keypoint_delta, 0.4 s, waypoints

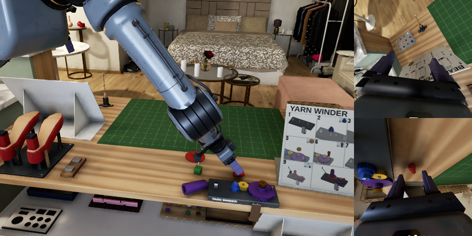R 231 613 878, 60 79 15, -25 0 97, 47. L -497 251 1296, 0 83 56, 62 45 -65, 94. Base. Camera 661, 1 43 90, 100 -2 0

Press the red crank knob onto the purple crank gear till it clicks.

R500528499489500541508500463 L500500500 B500500500
